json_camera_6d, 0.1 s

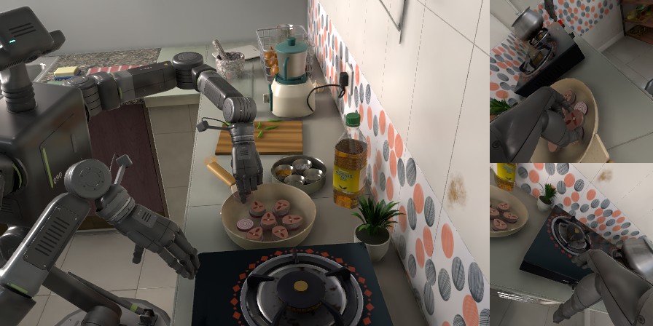R -154 190 919, 7 84 54, 98 6 -20, 96, tips 15 -12 123, 21 106 124, 4 106 125, -13 107 122, -28 104 102. L -6 82 1264, 6 83 55, -10 -54 84, 20, tips 15 -22 124, 15 -70 125, 7 -44 71, -10 -40 63, -21 -39 57. Base. Camera 1631, -7 -84 -54
{"right": {"position": [-0.154, 0.190, 0.919], "rotation": [0.202, -0.543, 0.815, 0.977, 0.056, -0.204], "gripper": 0.096, "thumb": [0.015, -0.012, 0.123], "index": [0.021, 0.106, 0.124], "middle": [0.004, 0.106, 0.125], "ring": [-0.013, 0.107, 0.122], "little": [-0.028, 0.104, 0.102]}, "left": {"position": [-0.006, 0.082, 1.264], "rotation": [-0.993, 0.106, -0.048, -0.098, -0.540, 0.836], "gripper": 0.020, "thumb": [0.015, -0.022, 0.124], "index": [0.015, -0.070, 0.125], "middle": [0.007, -0.044, 0.071], "ring": [-0.010, -0.040, 0.063], "little": [-0.021, -0.039, 0.057]}, "base": [0.000, 0.000, 0.000]}

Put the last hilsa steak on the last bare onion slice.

{"right": {"position": [-0.154, 0.190, 0.919], "rotation": [0.202, -0.543, 0.815, 0.977, 0.056, -0.204], "gripper": 0.096, "thumb": [0.015, -0.012, 0.123], "index": [0.021, 0.106, 0.124], "middle": [0.004, 0.106, 0.125], "ring": [-0.013, 0.107, 0.122], "little": [-0.028, 0.104, 0.102]}, "left": {"position": [-0.004, 0.125, 1.246], "rotation": [-0.998, 0.042, 0.054, 0.022, -0.547, 0.837], "gripper": 0.006, "thumb": [0.015, -0.025, 0.123], "index": [0.015, -0.066, 0.125], "middle": [0.007, -0.044, 0.071], "ring": [-0.010, -0.040, 0.063], "little": [-0.021, -0.039, 0.057]}, "base": [0.000, 0.000, 0.000]}
